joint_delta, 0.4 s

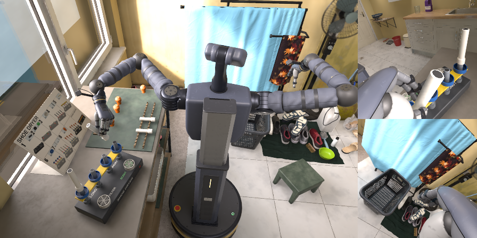R joints 36 117 -32 119 102 -50 16, 411 -460 261, 0 0 -100, 100 0 0, 96, tips 15 -12 123, 21 106 124, 4 106 125, -13 107 122, -28 104 102. L joints 100 36 78 117 -142 -60 98, -109 557 256, -44 21 -87, 61 78 -12, 16, tips 15 -30 124, 24 -62 125, 7 -62 125, -10 -43 56, -22 -42 51. Torso joints 649. Base. Camera -861 75 1113, 71 9 -70, 11 -99 -1

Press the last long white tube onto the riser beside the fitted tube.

R500500501500500500500500 L504612472515574645503485t501488496i499506498m500506498r500501500l500500500 B500500500
